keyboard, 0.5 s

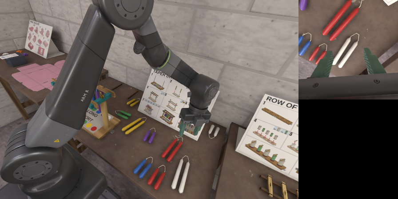R 210 474 396, -3 100 -8, 99 4 17, 59. Base. Camera 649, 5 61 79, 100 -8 0

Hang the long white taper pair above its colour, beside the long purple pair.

> d18 f72 s24 k17 e29 j1
